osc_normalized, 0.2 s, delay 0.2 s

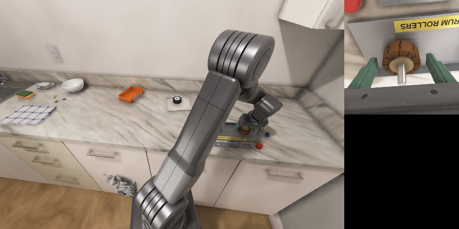R 382 -475 43, 34 -8 -94, 22 98 0, 81. Base. Camera -86 -14 600, 75 -10 -66, -13 -99 0

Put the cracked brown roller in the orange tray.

[0.000, 0.000, 0.000, 0.000, 0.000, 0.000, 0.25, 0.000, 0.000, 0.000]
